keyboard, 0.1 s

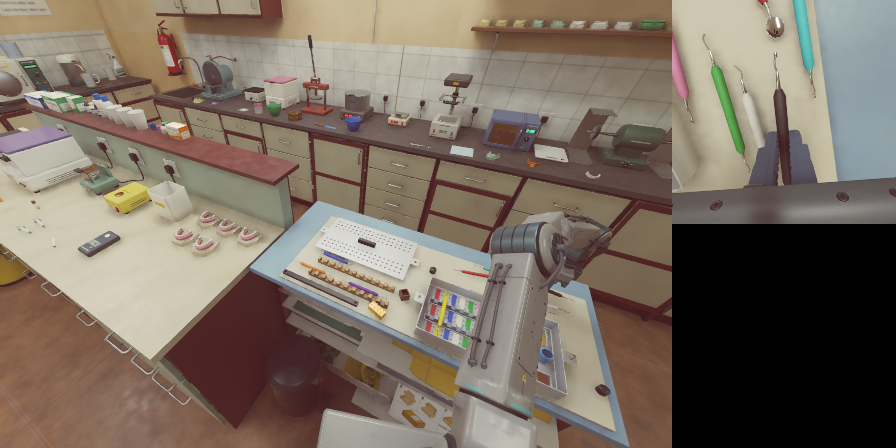R 646 671 497, 0 100 0, 57 0 82, 10. Base. Camera 725, 0 64 77, 100 0 0

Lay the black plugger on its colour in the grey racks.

> a6 r6 s4 q3 x10
